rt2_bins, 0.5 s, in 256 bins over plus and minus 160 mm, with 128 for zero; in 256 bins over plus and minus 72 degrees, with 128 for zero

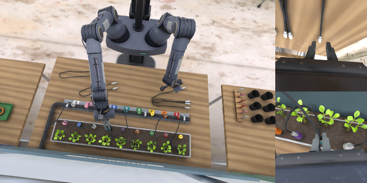R 762 -107 960, 61 18 -77, 28 -96 0, 6. L 407 346 862, -21 51 -84, -93 -37 0, 27. Base. Camera 891 38 1957, -35 1 -94, -10 99 5

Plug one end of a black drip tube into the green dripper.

0 121 128 102 127 133 128 254 127 128 128 128 128 128 193 128 128 128
